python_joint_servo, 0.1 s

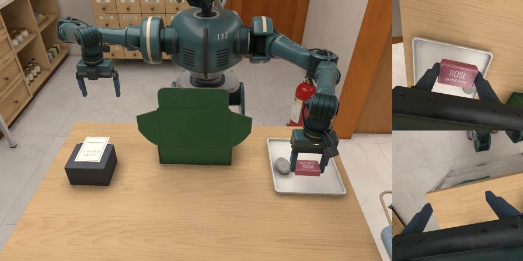R joints -7 98 29 124 -71 103 -141, 311 -366 127, 0 0 -100, 0 100 0, 110. L joints 97 32 -89 50 -89 97 -163, 611 302 76, 0 0 -100, -3 -100 0, 69. Torso joints 277. Base. Camera 1289 39 742, -78 -6 -62, -6 100 -2
right.servo_j([-0.131, 1.705, 0.513, 2.172, -1.238, 1.801, -2.459])
right.gripper.move(0.110)
left.servo_j([1.690, 0.560, -1.552, 0.880, -1.549, 1.697, -2.852])
left.gripper.move(0.069)
torso.move(0.277)
base.move(0.000, 0.000, 0.000)

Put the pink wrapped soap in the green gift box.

left.servo_j([1.730, 0.648, -1.526, 1.123, -1.516, 1.753, -2.690])
left.gripper.move(0.059)
